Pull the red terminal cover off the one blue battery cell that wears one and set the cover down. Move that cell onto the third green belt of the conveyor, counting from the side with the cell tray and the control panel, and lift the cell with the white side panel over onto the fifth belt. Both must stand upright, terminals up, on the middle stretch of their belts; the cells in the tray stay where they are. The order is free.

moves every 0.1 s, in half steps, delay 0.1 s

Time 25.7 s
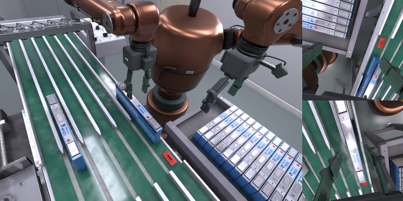C545 R496607368500600500580500560058e435545430 L563589344500600500420500440138e640540388

R499596502e492528491
R500600500e491532488
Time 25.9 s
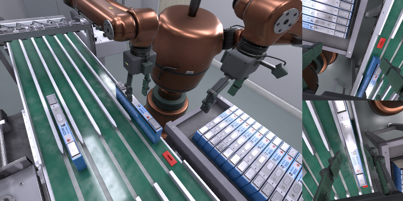C545 R496613368500600500580500560058e434548429 L563589344500600500420500440138e640540388

R499588502
R500568503
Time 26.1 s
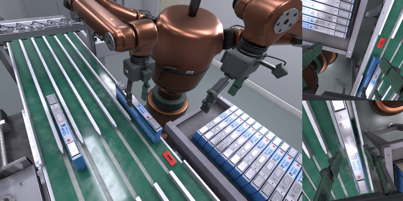C545 R496619368500600500580500560058e434549429 L563589344500600500420500440138e640540388

R502542501
hold
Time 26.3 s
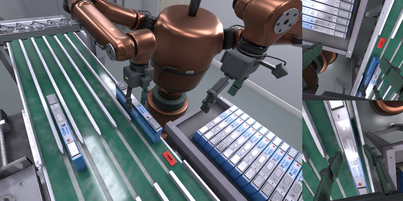C545 R496625368500600500580500560058e433551428 L563589344500600500420500440138e640540388

hold
R500502500500500500460
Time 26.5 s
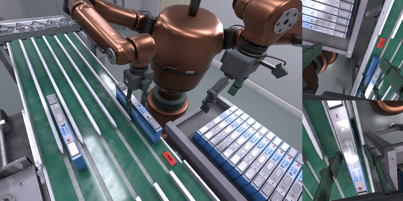C545 R496628368500600500580500560058e433552427 L563589344500600500420500440138e640540388

R499500502500500500460
R499500502500500500460
